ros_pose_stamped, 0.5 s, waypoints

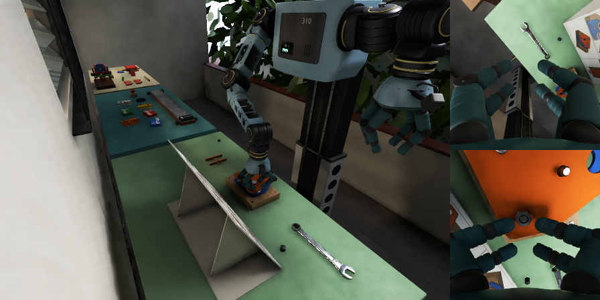R 330 99 62, 0 0 -100, -96 27 0, 20, tips 19 -18 109, 19 18 109, -19 17 109, -19 -17 109. L 261 430 382, 0 0 -100, 79 -61 0, 30, tips 19 23 131, 19 -23 131, -19 -23 131, -19 23 131. Base. Camera 746 645 620, -41 -76 -50, -88 48 -2
right_pose: {position: {x: 0.3296, y: 0.0989, z: 0.0623}, orientation: {x: 0.606, y: -0.796, z: -0.001, w: 0.000}}
right_gripper: {position: 0.0201}
right_thumb: {thumb_x: 0.0186, thumb_y: -0.0182, thumb_z: 0.1089}
right_index: {index_x: 0.0186, index_y: 0.0182, index_z: 0.1088}
right_middle: {middle_x: -0.0186, middle_y: 0.0174, middle_z: 0.1088}
right_ring: {ring_x: -0.0186, ring_y: -0.0174, ring_z: 0.1090}
left_pose: {position: {x: 0.2607, y: 0.4297, z: 0.3823}, orientation: {x: -0.897, y: -0.443, z: -0.001, w: 0.001}}
left_gripper: {position: 0.0302}
left_thumb: {thumb_x: 0.0185, thumb_y: 0.0232, thumb_z: 0.1308}
left_index: {index_x: 0.0186, index_y: -0.0232, index_z: 0.1309}
left_middle: {middle_x: -0.0186, middle_y: -0.0230, middle_z: 0.1309}
left_ring: {ring_x: -0.0186, ring_y: 0.0230, ring_z: 0.1307}
base: {forward: 0.0000, left: 0.0000, turn_left: 0.000}

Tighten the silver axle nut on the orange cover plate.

right_pose: {position: {x: 0.3091, y: 0.0905, z: 0.0623}, orientation: {x: 0.958, y: -0.286, z: 0.001, w: 0.000}}
right_gripper: {position: 0.0205}
right_thumb: {thumb_x: 0.0186, thumb_y: -0.0180, thumb_z: 0.1089}
right_index: {index_x: 0.0186, index_y: 0.0183, index_z: 0.1088}
right_middle: {middle_x: -0.0186, middle_y: 0.0173, middle_z: 0.1082}
right_ring: {ring_x: -0.0186, ring_y: -0.0178, ring_z: 0.1092}
left_pose: {position: {x: 0.2609, y: 0.4297, z: 0.3822}, orientation: {x: -0.897, y: -0.443, z: -0.002, w: 0.001}}
left_gripper: {position: 0.0299}
left_index: {index_x: 0.0186, index_y: -0.0225, index_z: 0.1309}
left_ring: {ring_x: -0.0186, ring_y: 0.0223, ring_z: 0.1308}
base: {forward: 0.0001, left: 0.0000, turn_left: 0.000}
